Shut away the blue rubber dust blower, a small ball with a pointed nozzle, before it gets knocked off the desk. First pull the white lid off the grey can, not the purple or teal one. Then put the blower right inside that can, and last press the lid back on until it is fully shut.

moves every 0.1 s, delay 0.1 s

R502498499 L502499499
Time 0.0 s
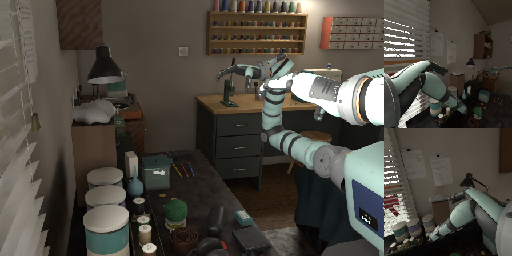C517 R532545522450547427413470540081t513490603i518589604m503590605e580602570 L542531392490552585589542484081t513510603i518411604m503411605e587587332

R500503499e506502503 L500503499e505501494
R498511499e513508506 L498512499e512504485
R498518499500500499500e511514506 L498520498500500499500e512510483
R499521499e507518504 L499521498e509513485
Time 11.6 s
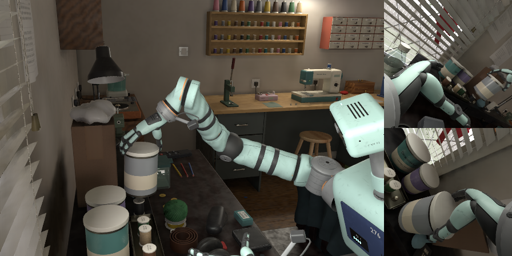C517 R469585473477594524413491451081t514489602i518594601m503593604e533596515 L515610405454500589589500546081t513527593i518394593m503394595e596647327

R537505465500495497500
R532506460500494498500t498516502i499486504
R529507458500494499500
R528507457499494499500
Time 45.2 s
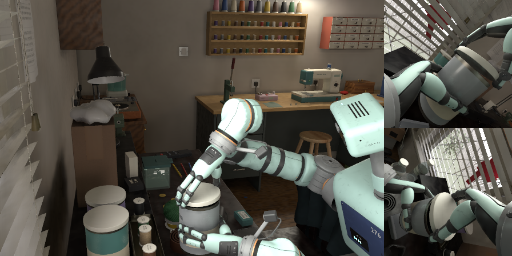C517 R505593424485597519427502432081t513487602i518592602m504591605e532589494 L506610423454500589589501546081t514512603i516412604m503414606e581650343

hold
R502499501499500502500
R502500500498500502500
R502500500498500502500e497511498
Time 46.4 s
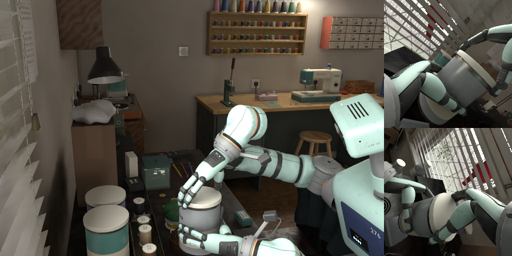C517 R506595425478597512427492432081t512486601i518591603m504590605e531594497 L506610423454500589589501546081t511512602i517412605m504414606e581650343

R501509500
R501510500 Lt503473504m501520500
R501508500
Lt507473504
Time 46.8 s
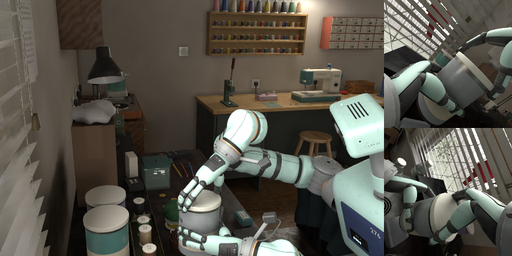C517 R506598425477597512427491432081t511486601i517591602m504590605e530596498 L506611423454500589589500546081t506512602i515412604m502414606e581650343

Rt502513503m500488501
Lt509473504m502519500
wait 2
R501500500 Lt510472504m501519500
R501496500
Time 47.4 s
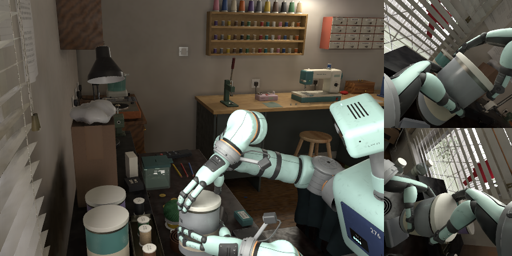C517 R506598425478597512427492432081t511486601i516591602m503590605e530596498 L506611423454500589589501546081t507512602i515412605m502414607e582651343

R501494500
R501493501
R501495501
Lt505472503
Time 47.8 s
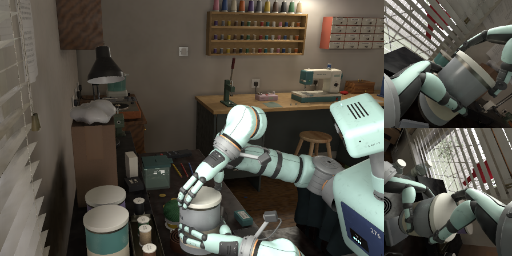C517 R506595425478597513427493432081t512486601i517591603m503590605e531594497 L506610423454500589589502546081t513513602i517413605m503415607e581650343

hold
hold
R502497500 L501498500500500499500
hold
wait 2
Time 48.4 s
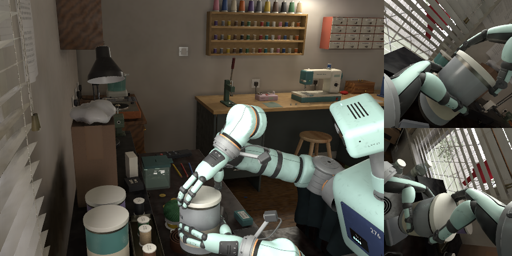C517 R506595425478597513427493432081t512486601i517591603m503590605e531594497 L506610423454500589589502546081t514513602i517413605m503415607e581650343

hold
Lt501486503i499512503m500509500
Lt499500500i500501500m500500501
Lt500501500i500499500m500499500
Lt501501500i500499500m500498499
Lt501500500i500499500
Lt501500500i500498499m500497498
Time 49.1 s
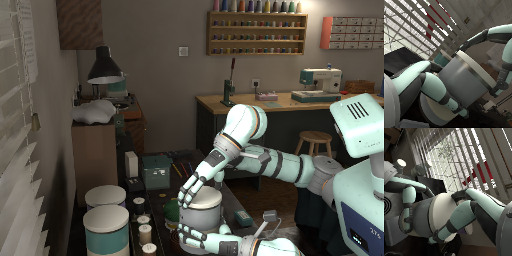C517 R506595425478597513427493432081t513486601i518591603m503590606e531594497 L506610423454500589589501546081t513516601i518411604m504413607e581650343

Lt500506496i500492495m500490494
Lt500510493i500486490m500483490
Rt498513503 Lt502513491i500481485m500482489
Lt499507494i500487489m500489493
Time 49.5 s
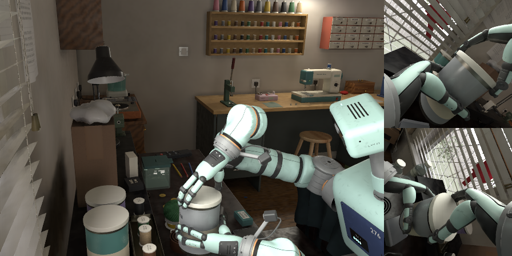C517 R506595425478597513427492432081t514486601i517591603m503590606e531594497 L506610423454500589589501546081t514521598i518404601m503404601e581650343

Lt498503497i500495496m500497497
Li500501502
hold
Li500502501
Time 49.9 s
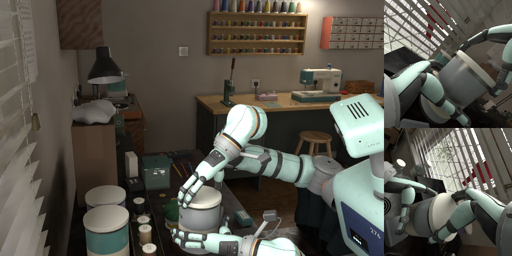C517 R506595425478597513427492432081t513486601i517591603m503590606e531594497 L506610423454500589589501546081t513528593i518393592m503394595e581650343

hold
hold
R495496512t497513503i500489503m501487502 L507498490
R489493524 L513498478
R484491533500502500500e500507520 L516499470
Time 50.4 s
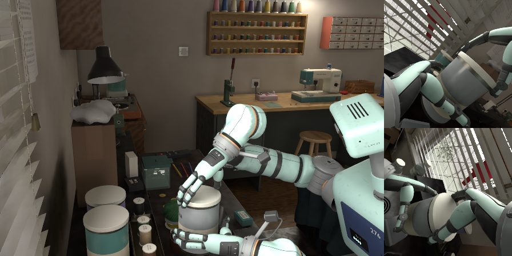C517 R505595427478597513427492432081t513486601i517591603m503590606e531594499 L507610421454500589589501546081t512528593i518395593m503394595e582650341

R480490539500504500500e501507522 L517498467
R477490542501505499500e502505521 L515498472
R475490544501507499500e502504518 L512499481
R474489544501508499500 L506498491
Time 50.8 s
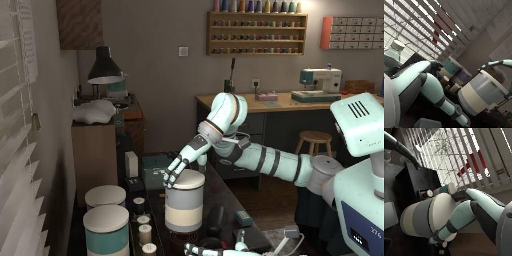C517 R495591443479597514424493436081t512486601i518591603m504590606e531596509 L514610408454500589589501546081t512528593i518395593m503394595e594647330

R473489544501508499500 L502498498
R473489543501508500500 L501498500
R473490541501507500500
R468490534501506501500
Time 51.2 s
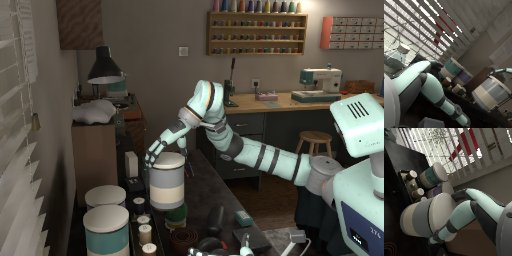C517 R483587463483597517417495445081t512486601i518591603m504590606e533595517 L515610405454500589589501546081t512528593i518395593m503394595e596647327

R463492524501506503500
R460496511500504504500
R459498500500502506500
R459499493500501507500
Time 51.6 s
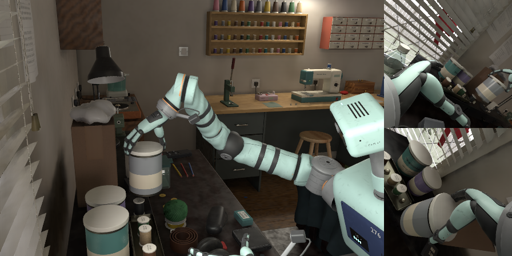C517 R466585474483597518413494452081t512486601i518591603m504590606e532594513 L515610405454500589589501546081t512528593i518395593m503394595e596647327

R462502490500500506500
R468509490t500513503m500487501
R475517491
R485523494501500499500
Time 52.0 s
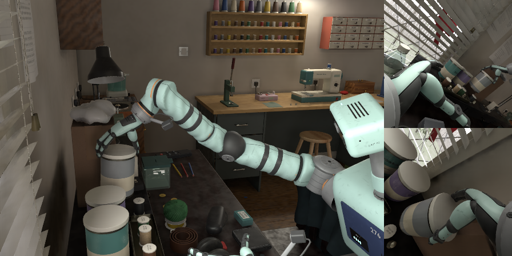C517 R448588471478596518413489452081t512486601i518591603m504590606e532590500 L515610405454500589589501546081t512528593i518395593m503394595e596647327

R493527497501500497500
R498525498501500497500
R501520499501500497500
R503514500500500497500
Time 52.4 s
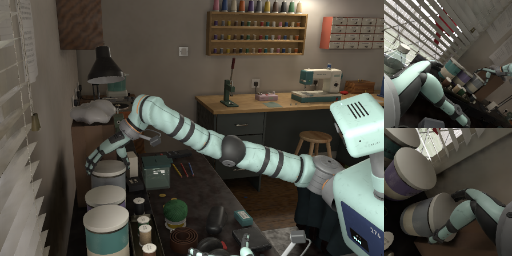C517 R443599469482597519412493452081t513486602i518591603m504590606e531592496 L515610405454500589589501546081t512528593i518395593m503394595e596647327

R503510500500500498500
R503504500
hold
hold
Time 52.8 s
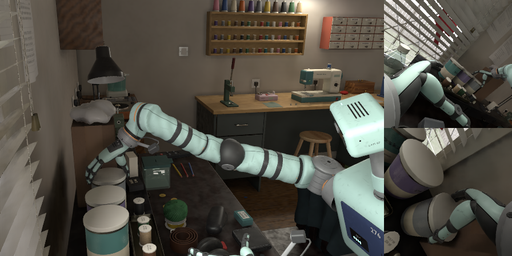C517 R443604469485597519412496452081t513486602i518591603m503590606e531595496 L515610405454500589589501546081t512528593i518395593m503394595e596647327

R503500500t499510502i499491502m501490501
Rt499503501i500497501m500497501
Rt500499500i500501500m500501500
Rt500498499i500501499m500501499
Rt500498499i500501499m500501499
Rt500498499i500502499m500502499
Rt500495497i500506496m500507495
R503499501t504489492i500512492m500510492
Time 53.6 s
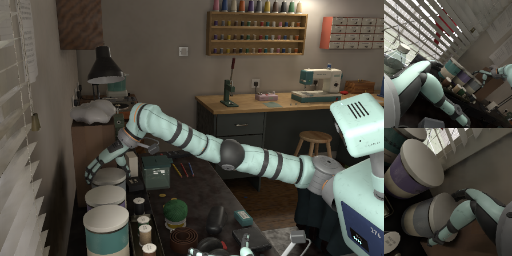C517 R443605469485597520412496452081t513483600i518594601m503593605e531595496 L515610405454500589589501546081t512528593i518395593m503394595e596647327

Rt500490492m500510492
Rt497494495m500509493
Rt498499498m500505496
hold
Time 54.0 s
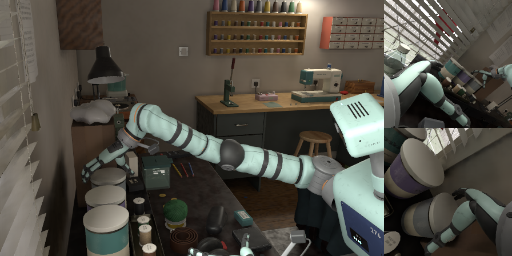C517 R443605469485597520412496452081t513472593i518605594m503604597e531595496 L515610405454500589589501546081t512528593i518395593m503394595e596647327

R503497501
R504487501500500502500
R507476501499500504500
R513467503499500504500
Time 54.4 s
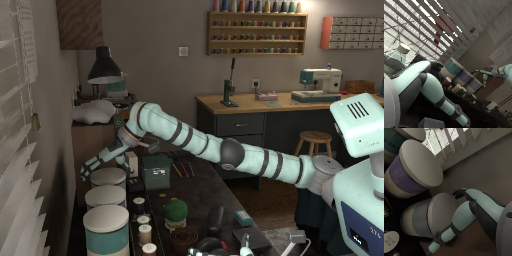C517 R443603469484597520412495452081t513473592i518606593m503606595e531594496 L515610405454500589589501546081t512528593i518395593m503394595e596647327

R519464505499500503500
R530471508500500501500
R540480511501500498500
R542486512501500496500e501507524
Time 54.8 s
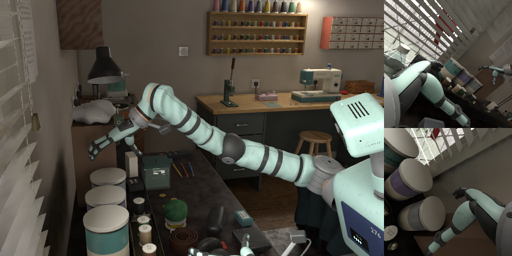C517 R451589471480596519413491452081t513473592i518606593m503606594e531592502 L515610405454500589589501546081t512528593i518395593m503394595e596647327

R539487510500500496500e503502521
R531490507500500496500
R522492505
R512496503
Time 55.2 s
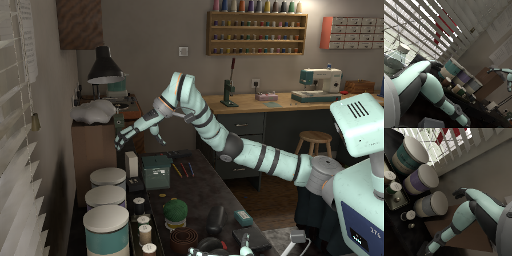C517 R467584475483597519412494452081t513473592i518606593m503606594e532594512 L515610405454500589589501546081t512528593i518395593m503394595e596647327

hold
hold
hold
hold
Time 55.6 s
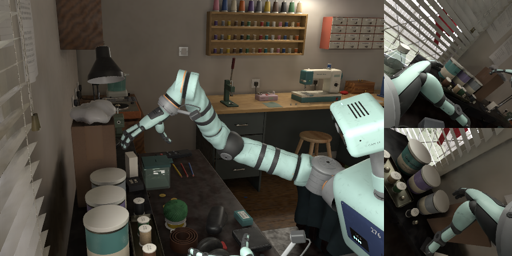C517 R469583476485597519412496452081t513473592i518606593m503606594e533594514 L515610405454500589589501546081t512528593i518395593m503394595e596647327

hold
hold
hold
hold
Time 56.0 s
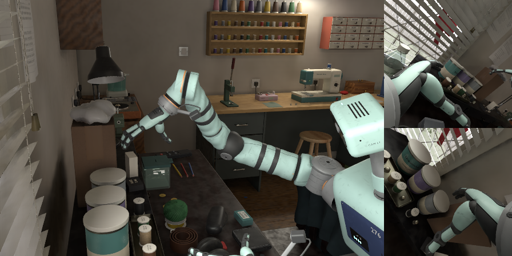C517 R469583476485597519412496452081t513473592i518606593m503606594e533594514 L515610405454500589589501546081t512528593i518395593m503394595e596647327

hold
hold
hold
hold
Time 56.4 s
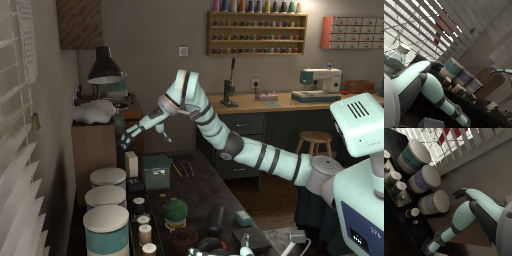C517 R469583476485597519412496452081t513473592i518606593m503606594e533594514 L515610405454500589589501546081t512528593i518395593m503394595e596647327

done
